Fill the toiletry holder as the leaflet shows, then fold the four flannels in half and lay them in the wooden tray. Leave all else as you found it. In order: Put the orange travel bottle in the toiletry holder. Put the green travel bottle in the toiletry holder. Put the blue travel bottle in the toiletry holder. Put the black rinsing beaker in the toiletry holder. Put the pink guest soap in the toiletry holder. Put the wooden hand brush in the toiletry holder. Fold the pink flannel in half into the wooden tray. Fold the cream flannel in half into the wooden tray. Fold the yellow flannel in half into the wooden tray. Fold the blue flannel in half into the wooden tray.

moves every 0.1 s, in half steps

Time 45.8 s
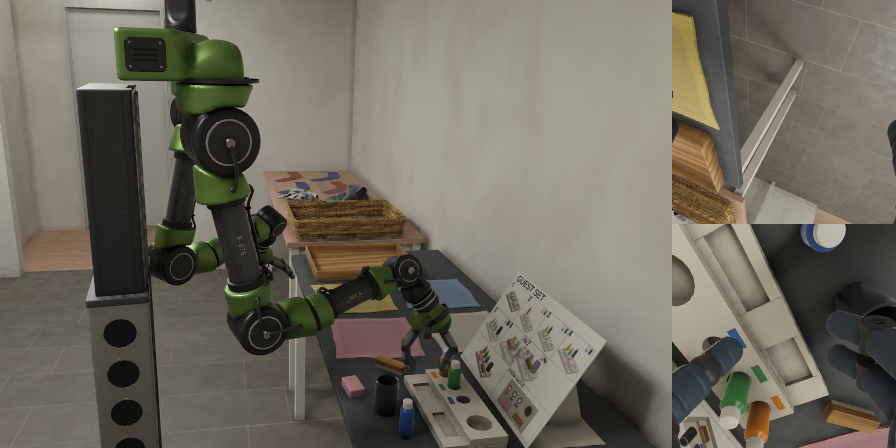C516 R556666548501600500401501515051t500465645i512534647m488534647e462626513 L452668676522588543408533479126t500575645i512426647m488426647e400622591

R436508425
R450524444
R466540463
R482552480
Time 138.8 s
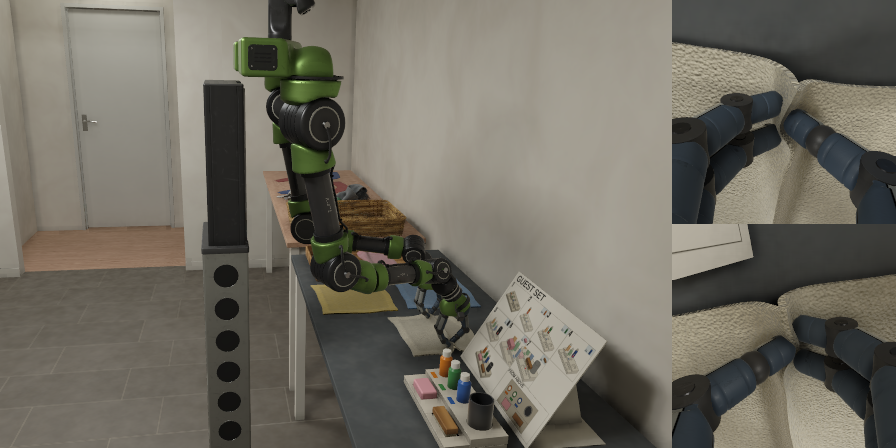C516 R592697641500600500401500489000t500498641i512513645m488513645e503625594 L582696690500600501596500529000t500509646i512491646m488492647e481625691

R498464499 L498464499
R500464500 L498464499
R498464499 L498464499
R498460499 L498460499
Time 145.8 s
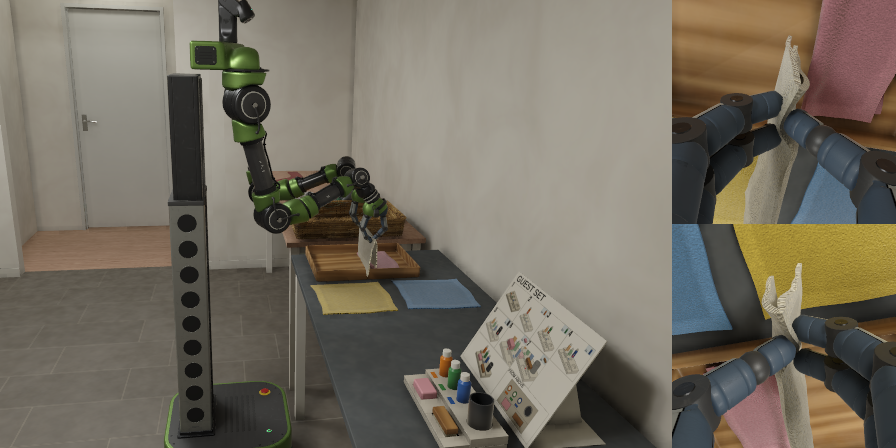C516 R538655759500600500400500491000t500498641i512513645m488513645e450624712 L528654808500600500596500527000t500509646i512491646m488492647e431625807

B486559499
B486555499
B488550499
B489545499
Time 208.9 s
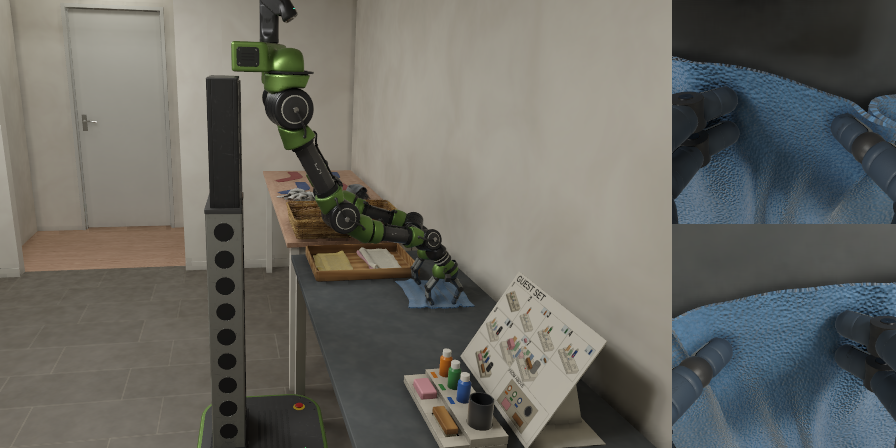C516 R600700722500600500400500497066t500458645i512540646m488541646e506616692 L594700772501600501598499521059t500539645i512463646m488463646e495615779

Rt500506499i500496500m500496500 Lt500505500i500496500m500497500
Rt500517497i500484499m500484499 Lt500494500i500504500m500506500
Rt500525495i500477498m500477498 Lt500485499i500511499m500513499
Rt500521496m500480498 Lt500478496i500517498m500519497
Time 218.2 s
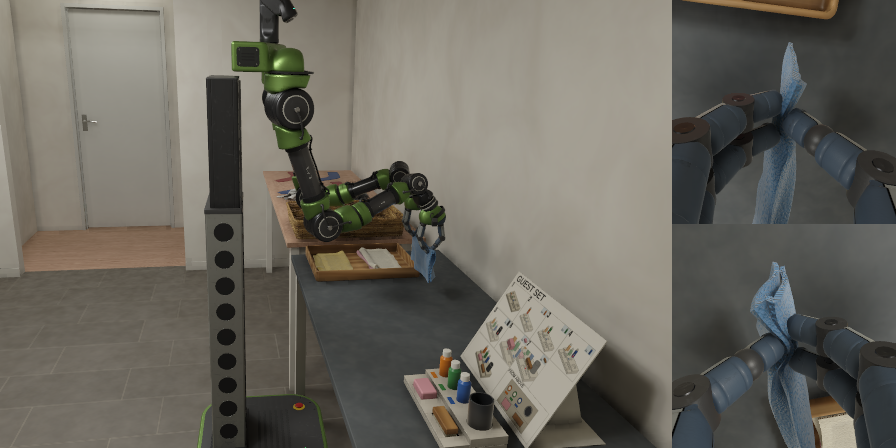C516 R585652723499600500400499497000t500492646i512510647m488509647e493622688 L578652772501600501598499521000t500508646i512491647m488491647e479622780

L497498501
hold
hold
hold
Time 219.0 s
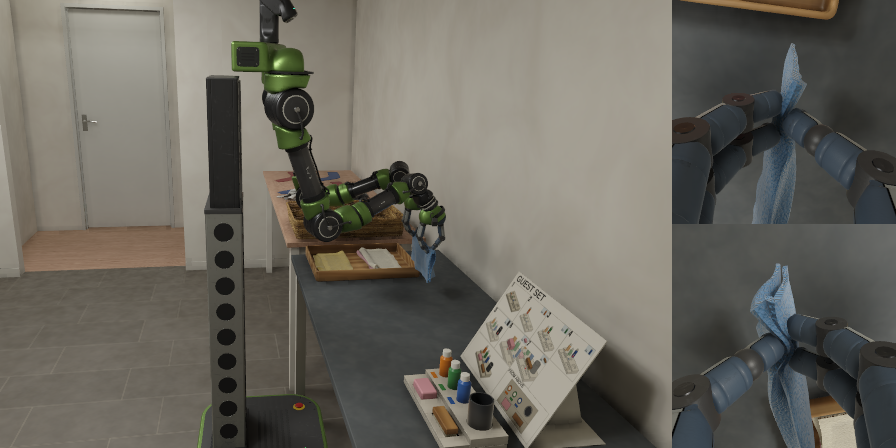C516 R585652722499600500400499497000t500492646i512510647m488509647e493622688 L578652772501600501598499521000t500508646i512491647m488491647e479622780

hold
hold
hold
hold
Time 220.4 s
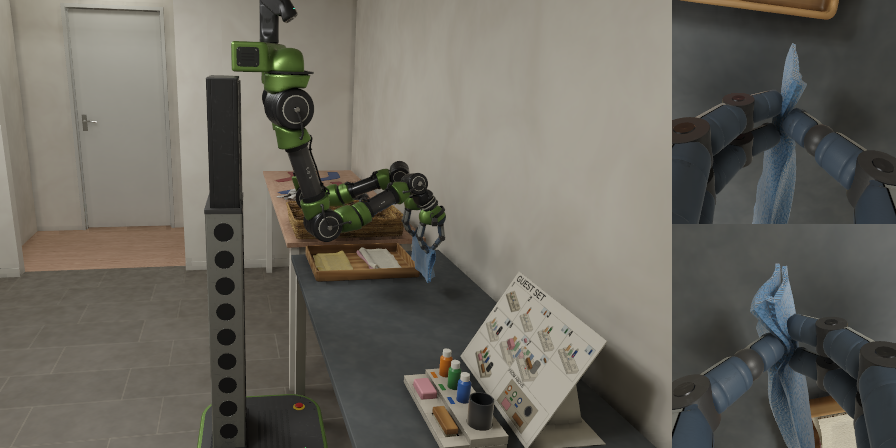C516 R585652722499600500400499497000t500492646i512510647m488509647e493622688 L578652772501600501598499521000t500508646i512491647m488491647e479622780

B493507500
B486515501
L493496503500500500500 B479523502
B472530502
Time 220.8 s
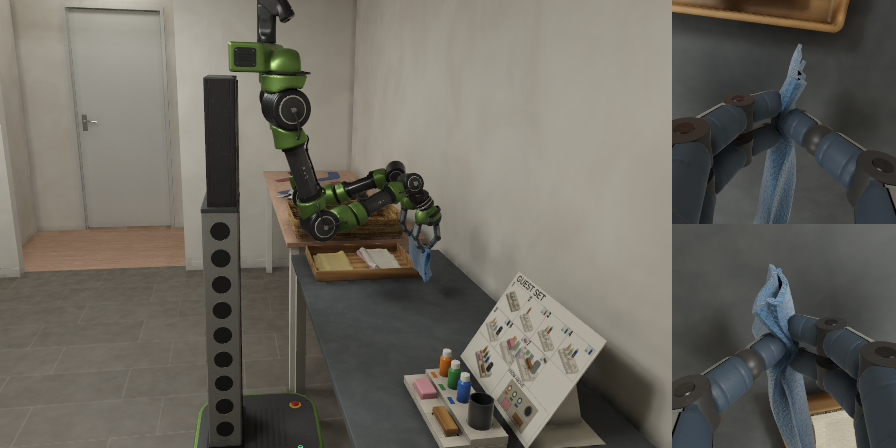C516 R580652726499600501400499497000t500492646i512510647m488509647e487622692 L573652776500600501598500521000t500508646i512491647m488491647e473622785

B466536502
R495496504498500499500 B461542503
B457546503
B454549503
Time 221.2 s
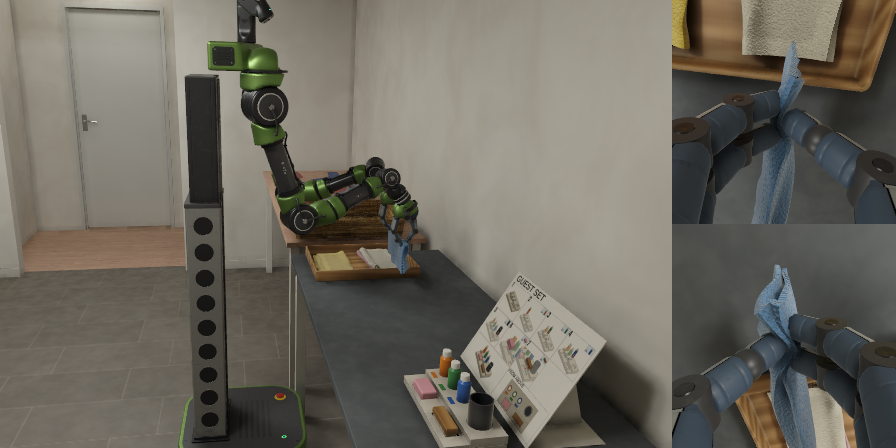C516 R562652742499600500400499496000t500492646i512510647m488509647e470622707 L555652792500600501598500522000t500508646i512491647m488491647e455622799

B451551503
B450552504
B451552504
B452551503
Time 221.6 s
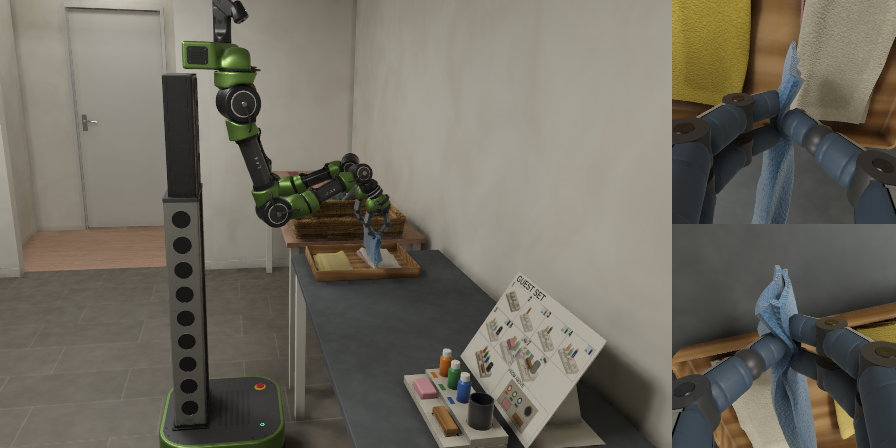C516 R542652759499600500400499495000t500492646i512510647m488509647e447622725 L534652809500600501597500523000t500508646i512491647m488491647e432622818

B454549503
B458545503
B463540503
B467535502
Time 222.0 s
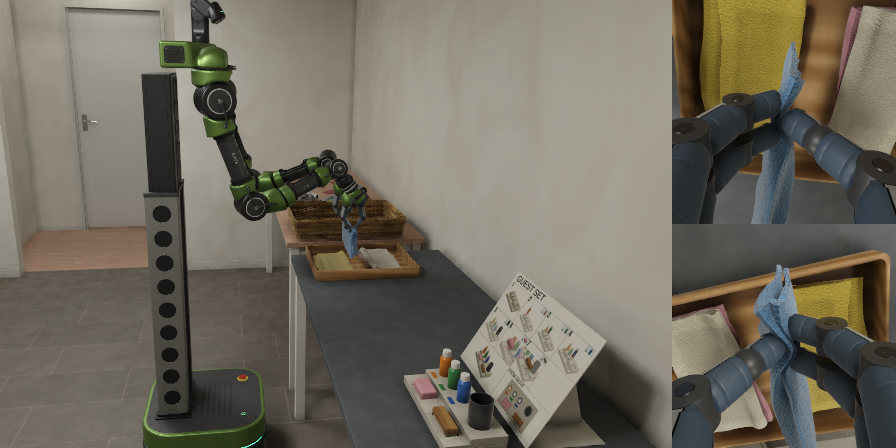C516 R518652780500600500400500494000t500492646i512510647m488509647e427622742 L510652829500600500597499524000t500508646i512491647m488491647e411622834

B473529502
B480522501
B487514501
hold
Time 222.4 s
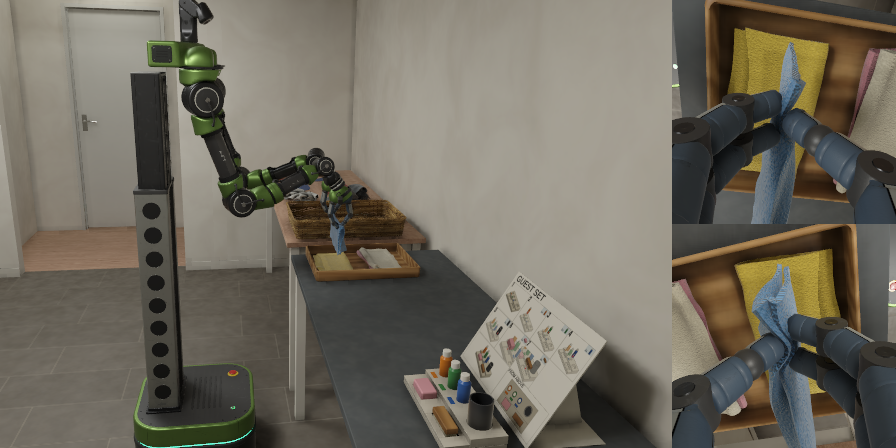C516 R507652788500600500400500494000t500492646i512510647m488509647e417622750 L499652837500600500597499524000t500508646i512491647m488491647e401622842

hold
hold
B499501500
hold
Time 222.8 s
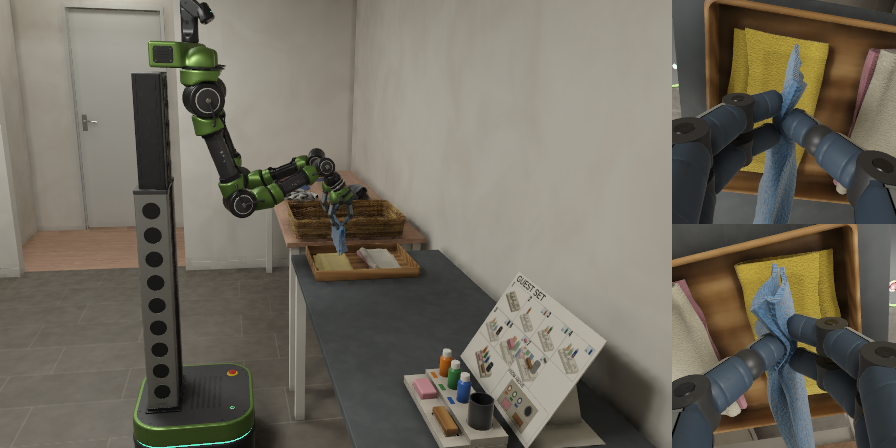C516 R508652787499600500400499494000t500492646i512510647m488509647e416622750 L500652837500600501597500524000t500508646i512491647m488491647e400622842

hold
hold
hold
hold
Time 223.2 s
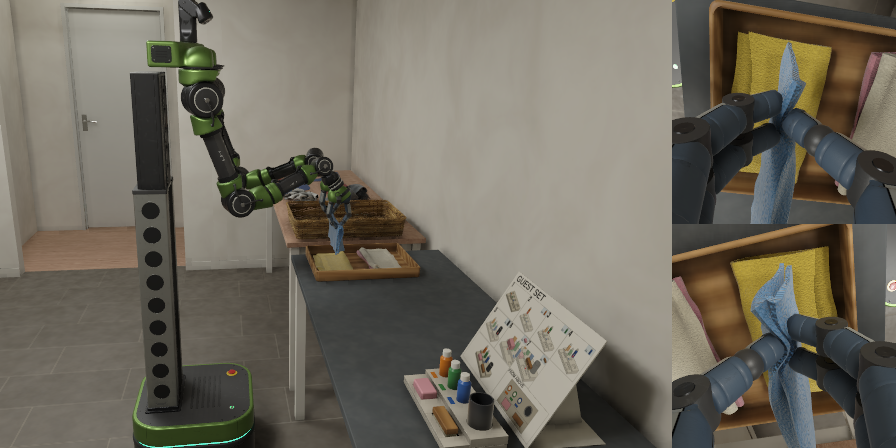C516 R507652788500600500400500493000t500492646i512510647m488509647e416622750 L498652838500600501597499524000t500508646i512491647m488491647e400622843

hold
hold
hold
hold
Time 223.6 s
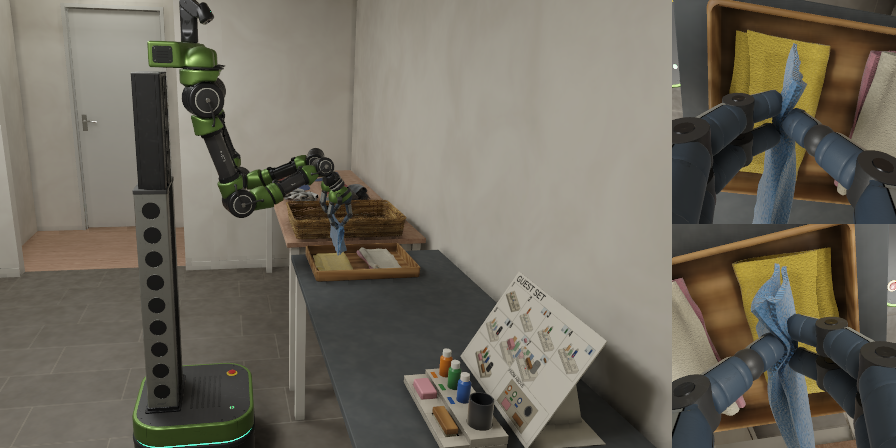C516 R507652788499600500400499494000t500492646i512510647m488509647e416622750 L499652837500600501597500524000t500508646i512491647m488491647e400622842

hold
hold
hold
hold
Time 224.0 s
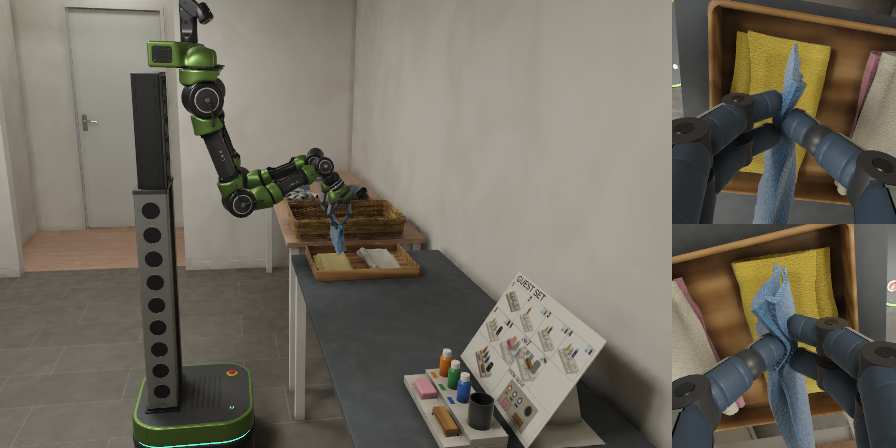C516 R507652788499600500400499494000t500492646i512510647m488509647e416622750 L499652837500600501597500524000t500508646i512491647m488491647e400622842

hold
hold
hold
hold
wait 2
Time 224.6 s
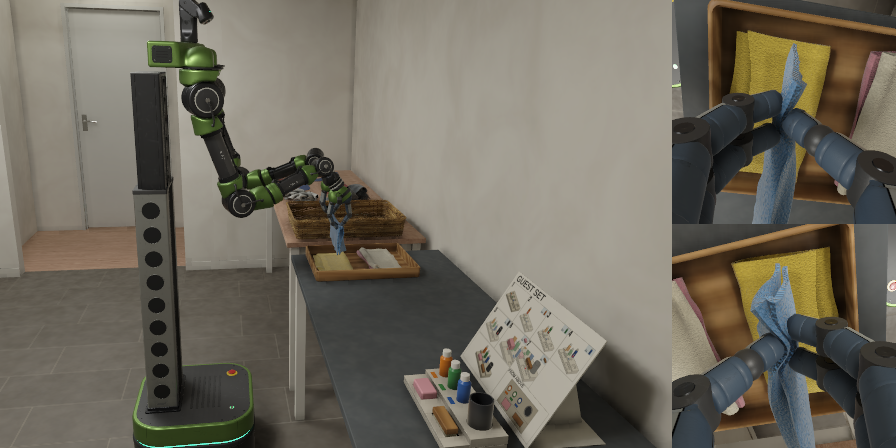C516 R507652788499600500400499494000t500492646i512510647m488509647e416622750 L499652837500600501597500524000t500508646i512491647m488491647e400622842

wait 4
R492500498 L491500499
R484504495 L483504497
R474508493 L471508494
R463512491 L461512490
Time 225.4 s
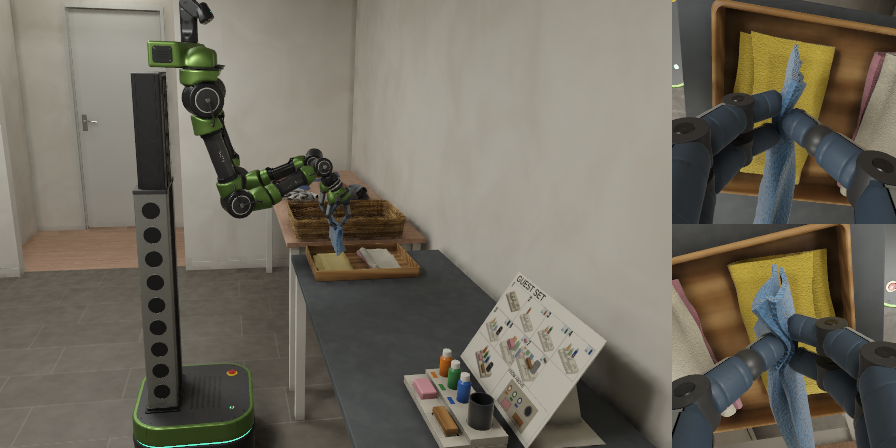C516 R505653788499600500400499494000t500492646i512510647m488509647e414623750 L497653837500600501597500524000t500508646i512491647m488491647e398623843

R455514489500498500500 L453514488500498500500
R451516489 L449516488
R449516488 L448516489
R451518489500498500500 L448518489
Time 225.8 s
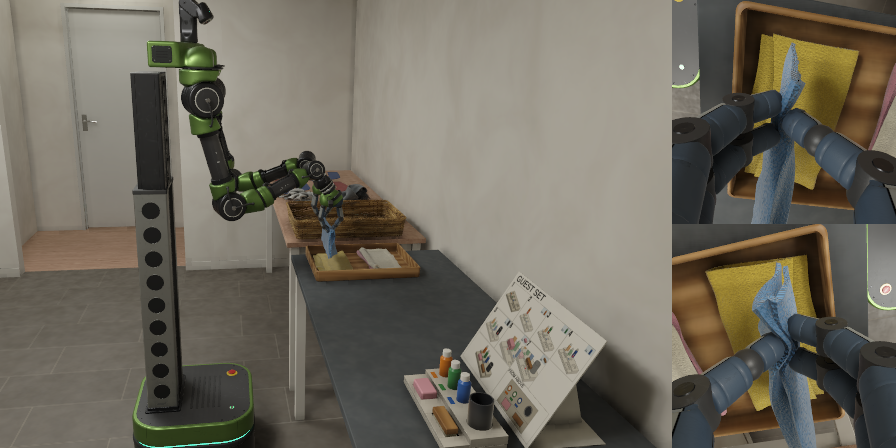C516 R498655786499600500400499493000t500492646i512510647m488509647e407625746 L489655835500600501597500525000t500508646i512491647m488491647e390625843

R452520490 L452520490
R457522490 L455522489502498501500
R467524492 L467524492
R478526494 L477526495
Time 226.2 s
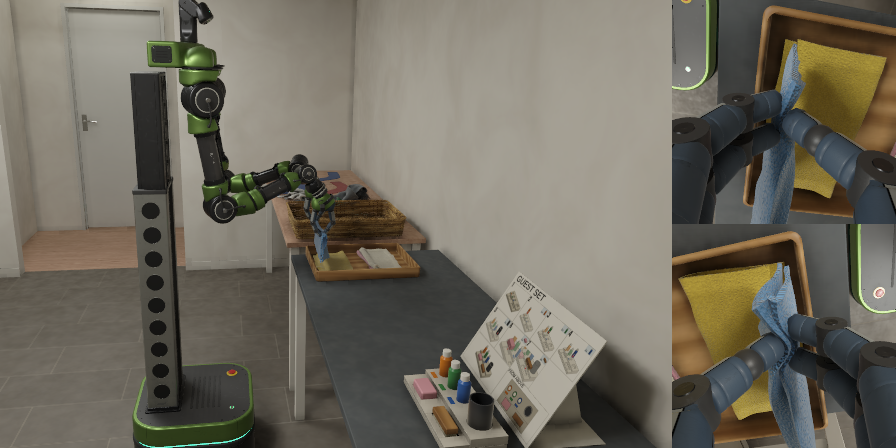C516 R491659784499600500400500492000t500492646i512510647m488509647e400626743 L482659833500600501597500526000t500508646i512491647m488491647e383626844

R488530497 L488530497
R496530500 L494532499
R504528500 L504530500
R511526502 L511526502
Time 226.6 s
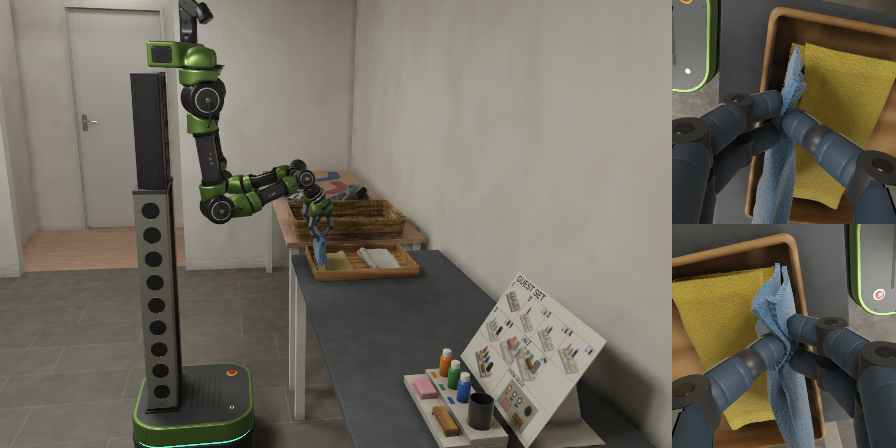C516 R490664784499600500400499492000t500492646i512510647m488509647e398626742 L481664833500600501597500526000t500508646i512491647m488491647e381626844

R520518503 L518518504
R524514503 L525512506
R529508506 L529508506
R529508506 L529506506
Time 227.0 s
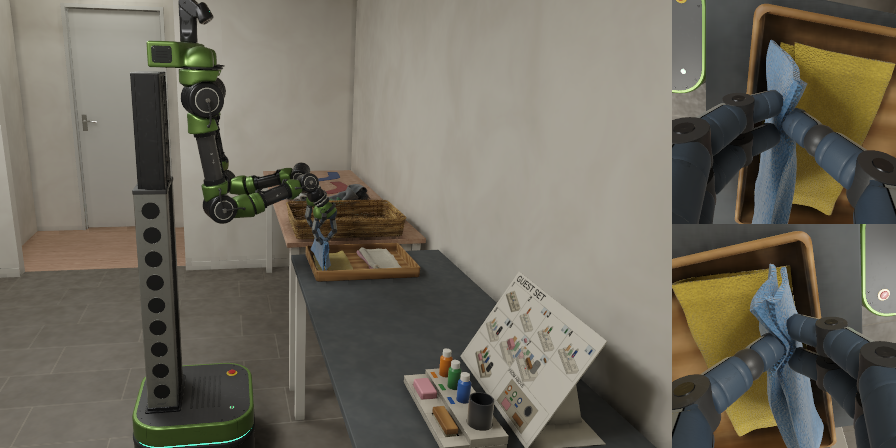C516 R494667785499600500400499492000t500492646i512510647m488509647e401626743 L485667834500600501597500526000t500508646i512491647m488491647e384626844

R527506505 L527506505
R526506504 L525506506
R524506503 L523506505
R523506505 L523506505
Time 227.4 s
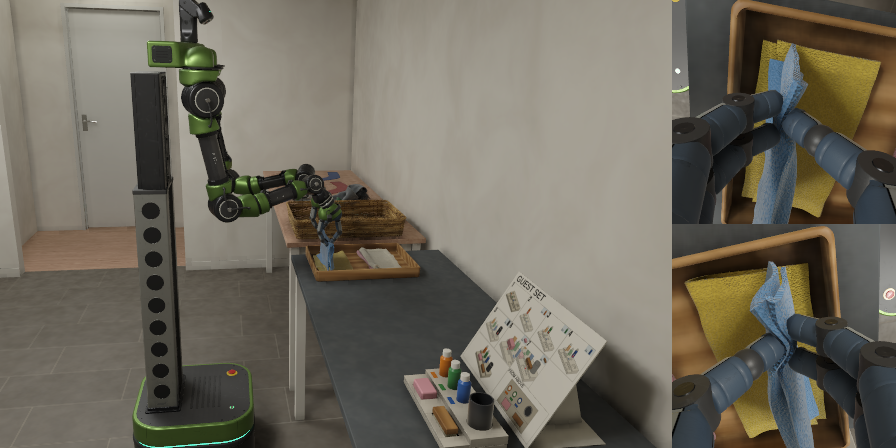C516 R498669785499600500400499492000t500492646i512510647m488509647e405625745 L489669835500600501597500526000t500508646i512491647m488491647e388625843

R521504504 L523504505
R517504503 L518504504
R511502502
L504500500
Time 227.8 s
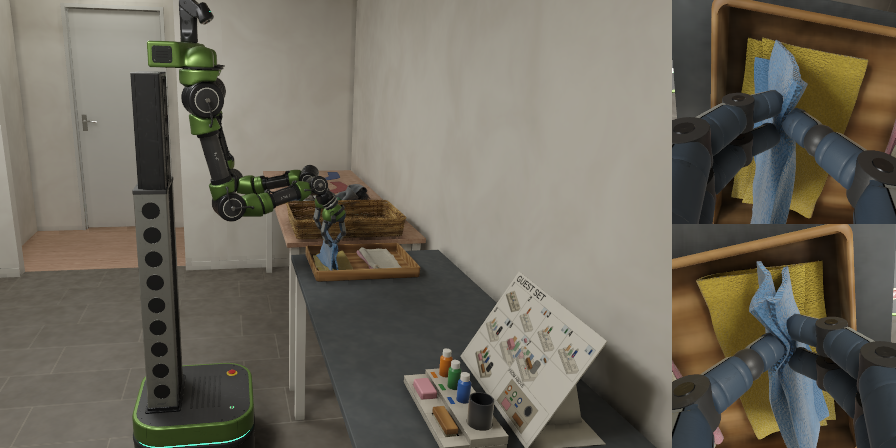C516 R502670786499600500400499492000t500492646i512510647m488509647e408625746 L493670835500600501597500526000t500508646i512491647m488491647e391624843

hold
R498498499
hold
hold
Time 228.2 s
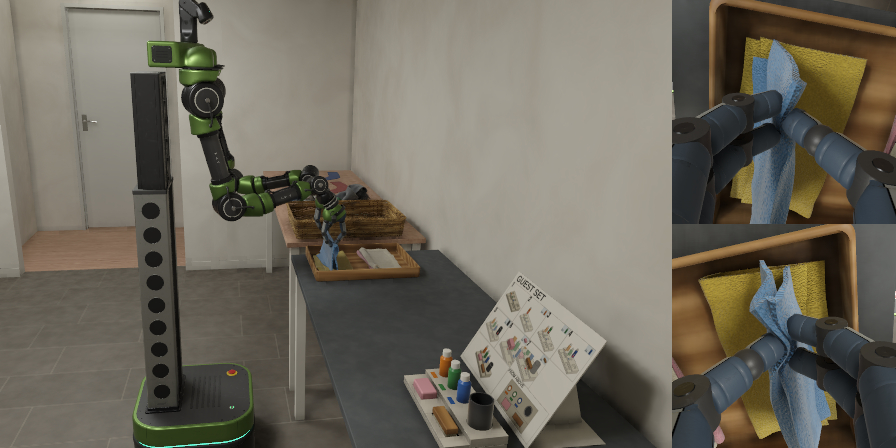C516 R502670786499600500400499492000t500492646i512510647m488509647e408625747 L493670835500600501597500526000t500508646i512491647m488491647e392624843

hold
hold
L497498501
R498498499
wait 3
R492500498 L494500499
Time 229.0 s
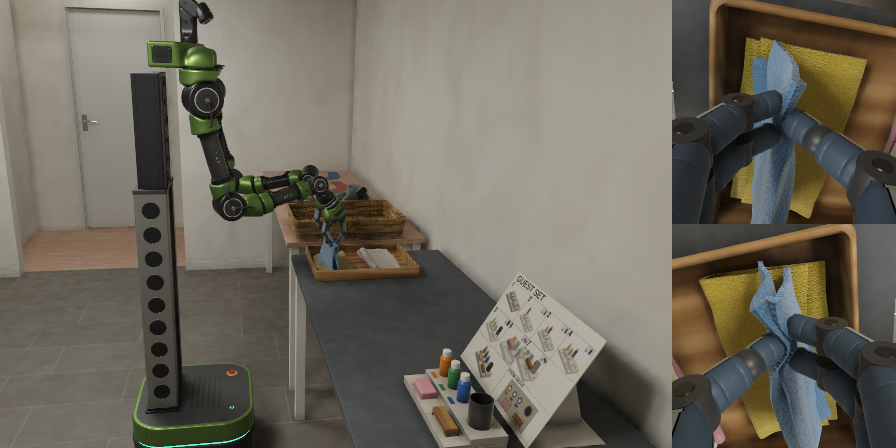C516 R502670786499600500400499492000t500492646i512510647m488509647e408625747 L493670835500600501597500526000t500508646i512491647m488491647e391624843

R484500495 L489500498
R475500494 L483500497
R469498493 L480498495
R465498492 L478498494
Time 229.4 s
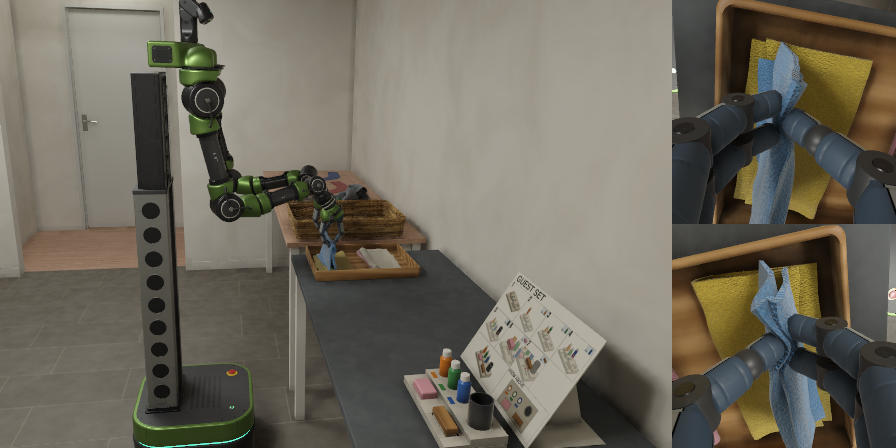C516 R499670786499600500400499492000t500492646i512510647m488509647e406625745 L491670835500600501597500526000t500508646i512491647m488491647e390625843

R465498492 L478498494
R465498492 L477500495
R466500494 L479500496
R466502494 L480500495
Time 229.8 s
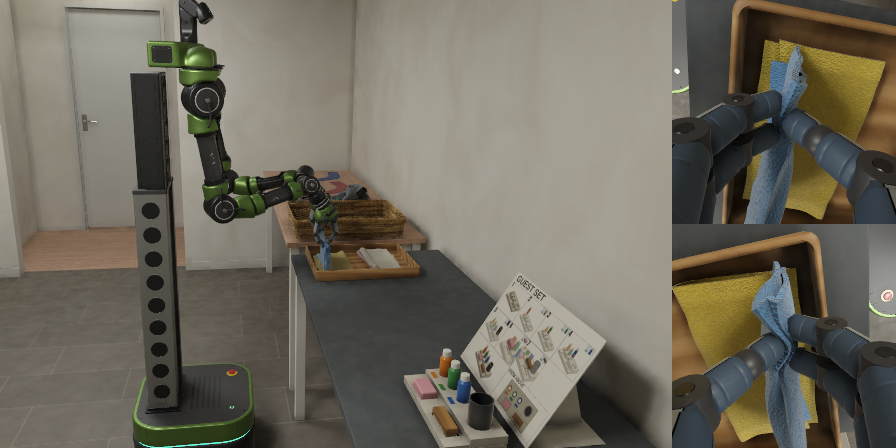C516 R494670784500600500400500492000t500492646i512510647m488509647e401626743 L488670834500600501597500526000t500508646i512491647m488491647e386625843

R471504494 L482502496
R480508495 L486504496
R489512495 L492504498
R498516499 L498506499
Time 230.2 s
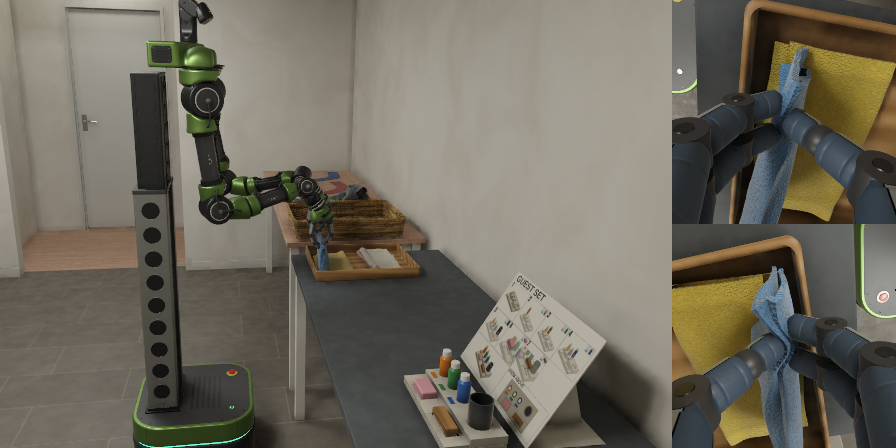C516 R490671784499600500400499492000t500492646i512510647m488509647e397626741 L486670833500600501597500526000t500508646i512491647m488491647e384626844

R504516500 L503506499
R513512501 L506506501
R518508502 L508504502
R522504502 L510502504
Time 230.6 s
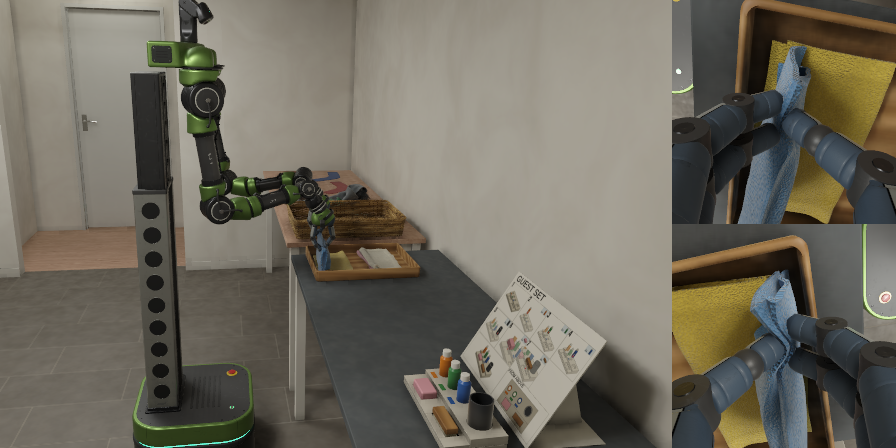C516 R492673784499600500400499492000t500492646i512510647m488509647e399626742 L487672833500600501597500526000t500508646i512491647m488491647e385626843

R521502504 L511502502
R523500505 L511502502
R523502505 L511502502
R523502505 L511502505
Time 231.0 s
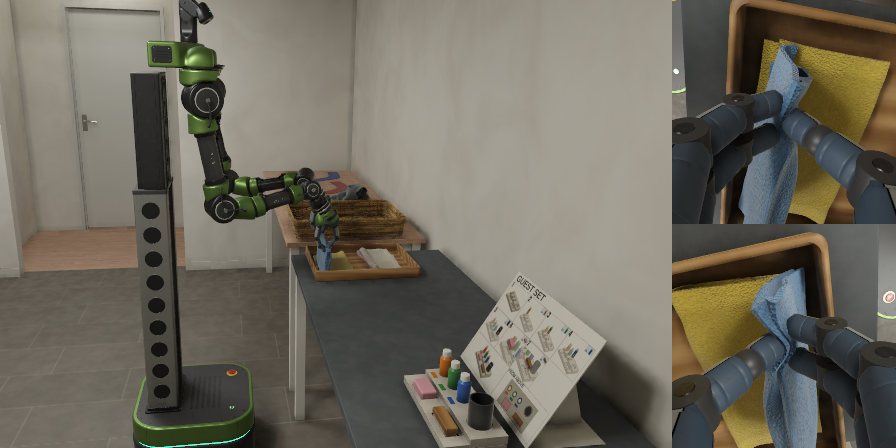C516 R496674784499600500400499492000t500492646i512510647m488509647e402626744 L489672834500600501597500526000t500508646i512491647m488491647e387625843

R524502503 L512502503
R522502502 L512504503
R522502502 L513506501
R521502504 L514506504
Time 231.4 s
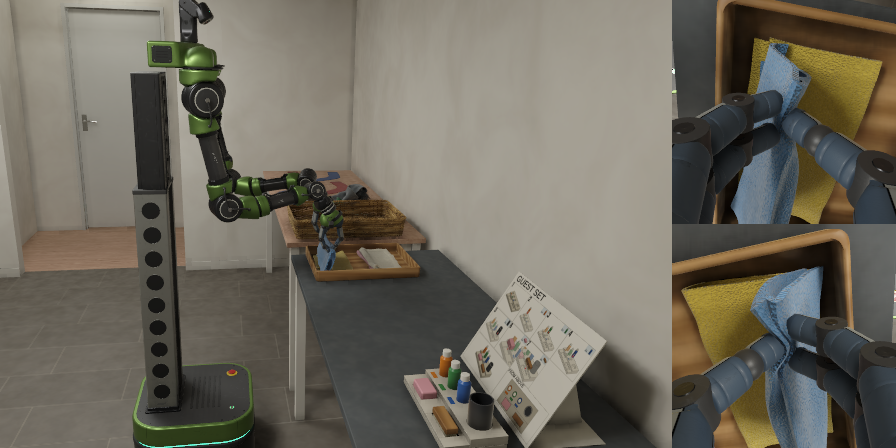C516 R500675785499600500400499492000t500492646i512510647m488509647e406625745 L491673834500600501597500526000t500508646i512491647m488491647e389625843

R523502505 L514506504
R521504504 L514506504
R523502505 L515506502
R521502504 L515504502
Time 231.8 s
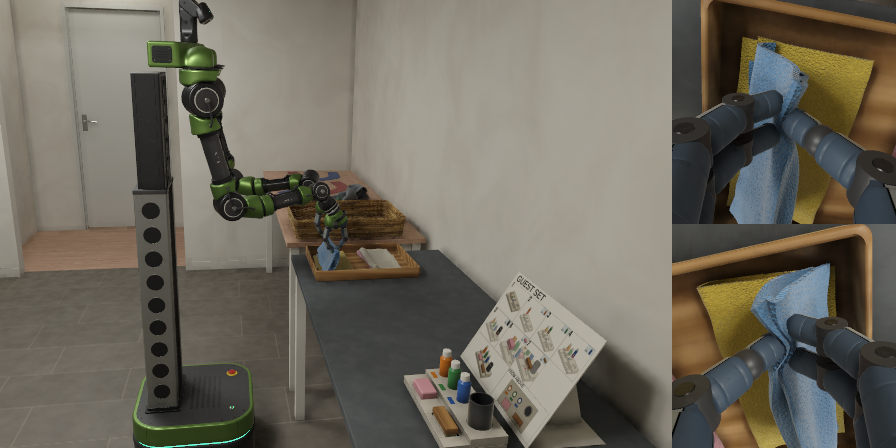C516 R504675786499600500400499492000t500492646i512510647m488509647e409624747 L494674835500600501597500526000t500508646i512491647m488491647e392624843

R518502502 L512504503
R511502502
R504500500
hold
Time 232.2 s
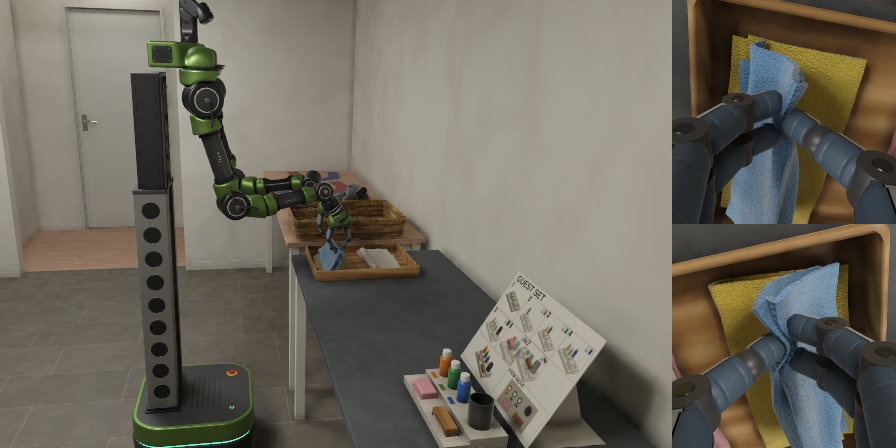C516 R507676786499600500400499492000t500492646i512510647m488509647e412624748 L496675835500600501597500526000t500508646i512491647m488491647e393624843

hold
hold
R497498498 L496494500
R494496499 L496488500
R492494498 L491480499
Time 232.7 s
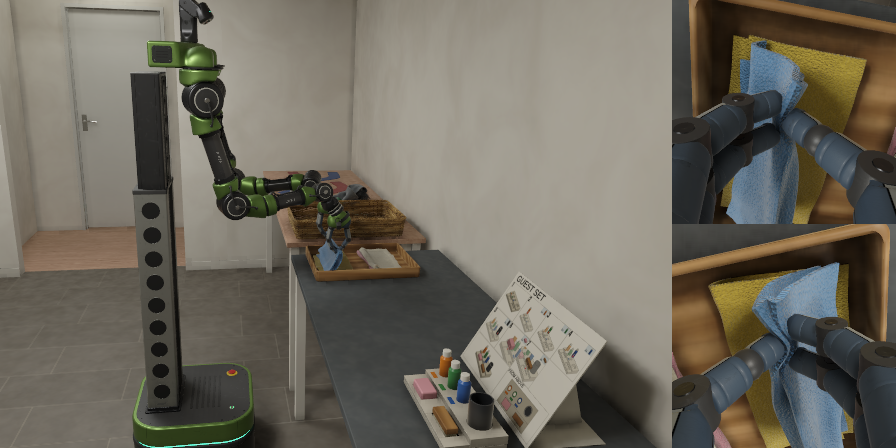C516 R507676786499600500400499492000t500492646i512510647m488509647e411624748 L496674835500600501597500526000t500508646i512491647m488491647e393624843

R491494499 L491476499
R489494498 L489472498
R489494498 L489472498
R489494498 L488474497
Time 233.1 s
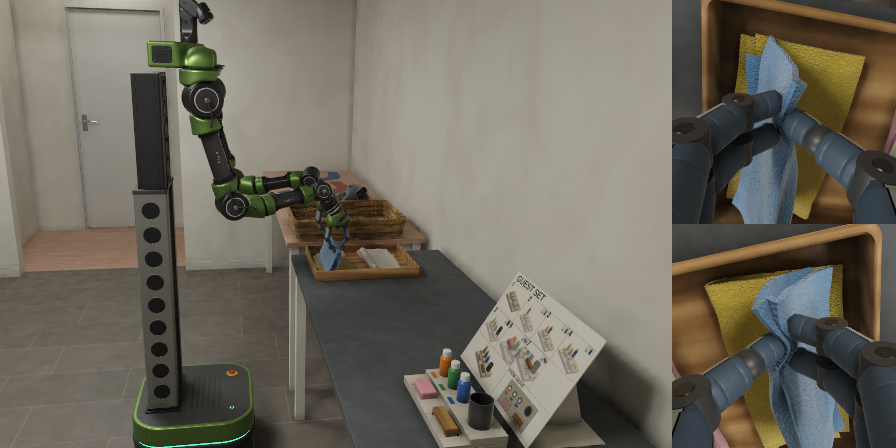C516 R505675786499600500400499492000t500492646i512510647m488509647e410624747 L494670835500600501597500526000t500508646i512491647m488491647e392624843

R489494498 L485478498
R489494498 L480482497
R488494497 L476488497
R488496497 L473494495
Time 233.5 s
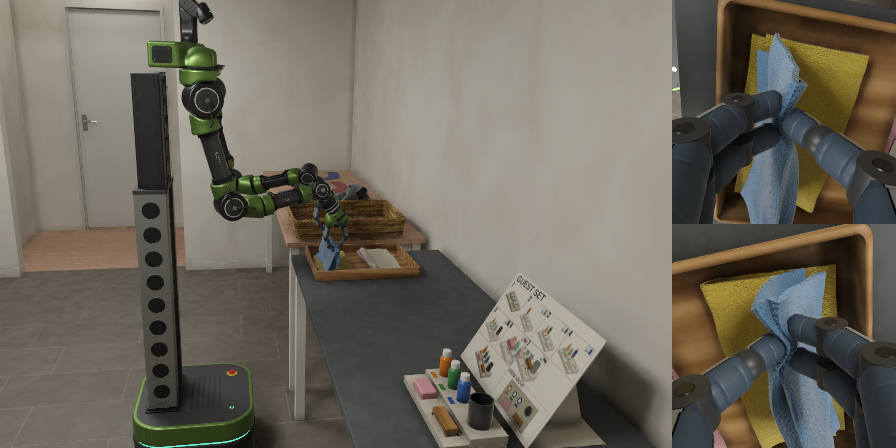C516 R504674786499600500400499492000t500492646i512510647m488509647e409624747 L492667834500600501597500526000t500508646i512491647m488491647e390625843

R488496497 L473498495
R489496498 L471498494
R489496498 L473500495
R489496498 L474498496
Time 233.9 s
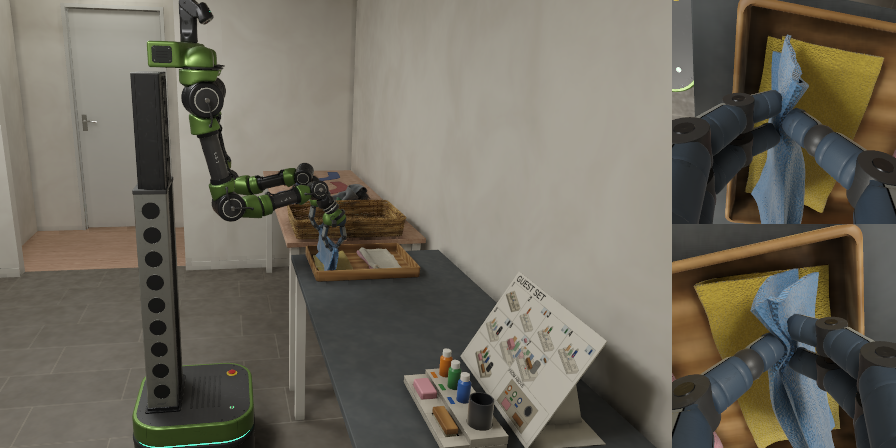C516 R502674786499600500400499492000t500492646i512510647m488509647e408625746 L487667833500600501597500526000t500508646i512491647m488491647e386625843

L476500497
R494496499
R497498498
hold
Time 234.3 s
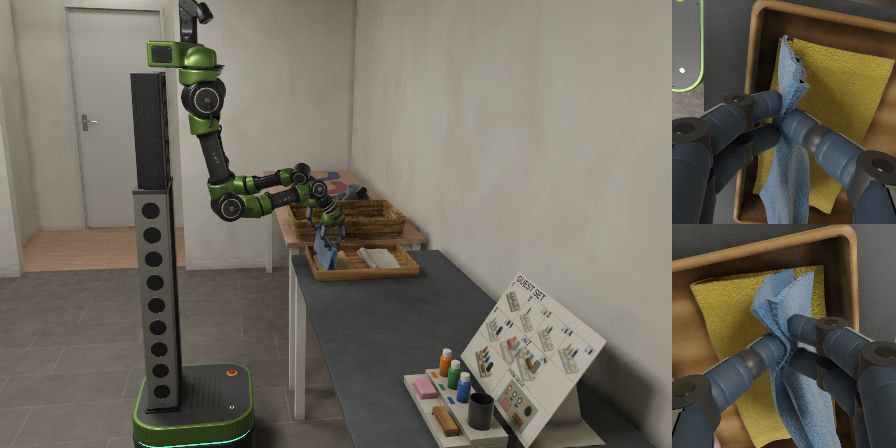C516 R501673786499600500400499492000t500492646i512510647m488509647e407625746 L485667833500600501597500526000t500508646i512491647m488491647e384626844

hold
hold
hold
hold
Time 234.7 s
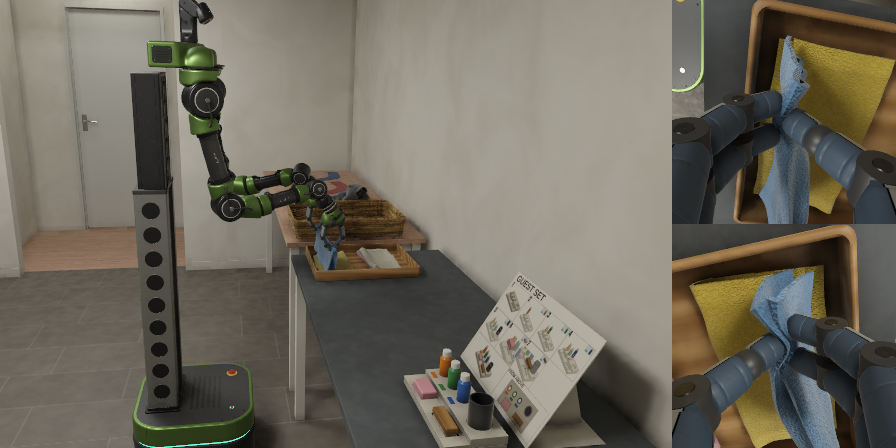C516 R501673786499600500400499492000t500492646i512510647m488509647e407625746 L485667833500600501597500526000t500508646i512491647m488491647e384626843

hold
L496502500
R497498498 L492508498
L489512498
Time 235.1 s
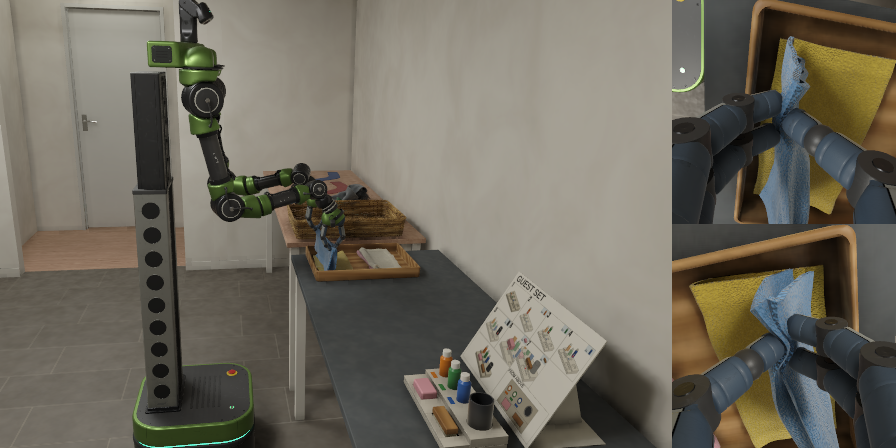C516 R501673786499600500400499492000t500492646i512510647m488509647e407625746 L484668833500600501597500526000t500508646i512491647m488491647e384626844

L489514498
R500500500 L499512502
R504500500 L508510502
R507500500 L518508504
